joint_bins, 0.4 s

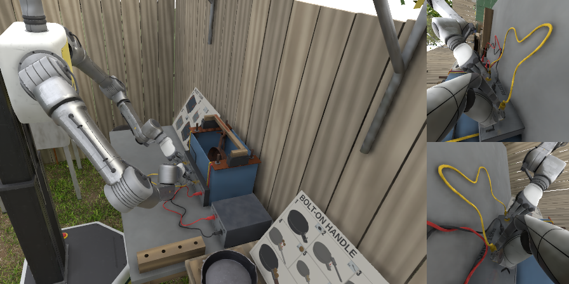R joints 30 48 -79 88 -49 -10 45, 565 -143 58, 71 -2 -71, 2 100 0, 0, tips 17 40 134, 17 62 136, 7 49 67, -11 46 60. L joints 31 33 -80 89 -20 -20 12, 566 16 58, 70 -3 -71, 4 100 0, 0, tips 17 -39 134, 17 -62 136, 7 -49 68, -11 -46 60. Torso joints 860. Base. Camera 217 -1111 918, 36 77 -52, 93 -37 9

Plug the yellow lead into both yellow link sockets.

129 127 129 126 128 130 128 0 128 128 128 128 128 128 128 128 128 128 128 128 130 127 128 126 130 130 128 0 128 128 128 128 128 128 128 128 128 128 128 128 128 128 128 128
